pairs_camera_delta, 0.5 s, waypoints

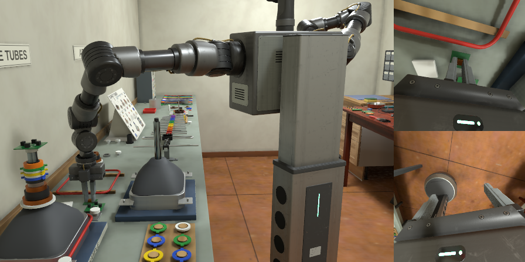R 519 -208 1731, 2 97 23, 88 -13 45, 110. L -371 232 1215, 2 97 23, 100 -2 1, 13. Base. Camera 516, -2 -97 -23

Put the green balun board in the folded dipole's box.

R: position x=+0 y=+0 z=+0 | L: position x=+5 y=-91 z=-4 grip=-13 | base forward=+0 left=+0 turn_left=+0.0
